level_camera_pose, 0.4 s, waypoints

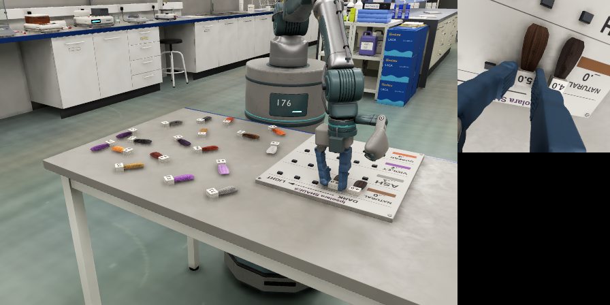R 277 450 859, 6 100 -4, 84 -8 -54, 25. Base. Camera 478, 0 39 92, 100 0 0
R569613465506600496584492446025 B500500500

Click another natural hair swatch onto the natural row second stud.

R569616465507600495583492445000
